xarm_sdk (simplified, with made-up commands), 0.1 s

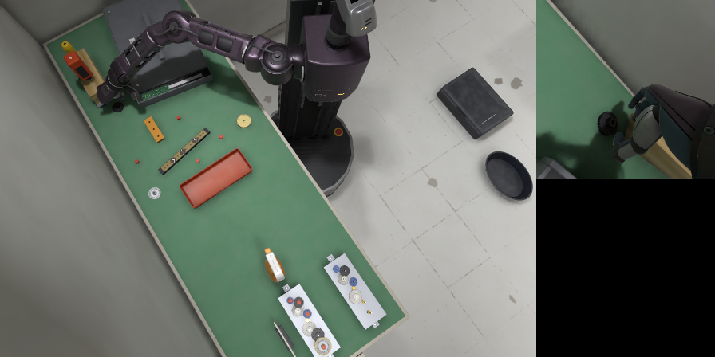R -2 -751 889, -15 -7 -99, 44 -90 0, 31, tips 13 10 91, 13 70 91, 5 36 62, -8 34 55, -18 33 50. Base. Camera 665 -222 2234, -25 1 -97, 6 100 0
arm.set_servo_cartesian([-2.2, -751.0, 888.9, -179.9, 9.8, 25.9])
arm.set_gripper_position(322)
arm.move_thumb(13.0, 9.9, 90.7)
arm.move_index(13.3, 69.5, 91.0)
arm.move_middle(5.2, 36.5, 62.1)
arm.move_ring(-7.9, 33.6, 55.3)
arm.move_little(-18.1, 32.7, 50.2)
base.move(0.0, 0.0, 0.0)

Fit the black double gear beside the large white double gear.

arm.set_servo_cartesian([-2.3, -750.8, 884.9, -180.0, 9.9, 26.0])
arm.move_thumb(12.9, 9.6, 90.5)
arm.move_middle(5.2, 36.6, 61.3)
arm.move_ring(-7.9, 33.6, 55.4)
arm.move_little(-17.8, 32.8, 49.5)
base.move(0.0, 0.2, 0.0)
